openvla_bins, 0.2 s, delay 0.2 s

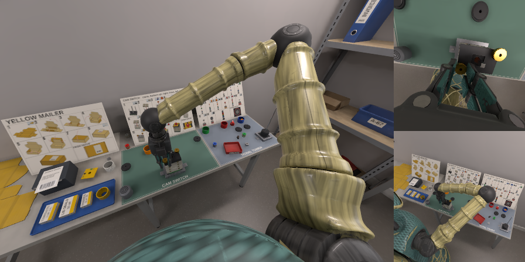R -146 137 602, 1 75 66, 96 -18 20, 23. Base. Camera 637, 0 -75 -66

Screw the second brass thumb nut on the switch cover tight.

125 127 129 129 190 181 40 128 128 128
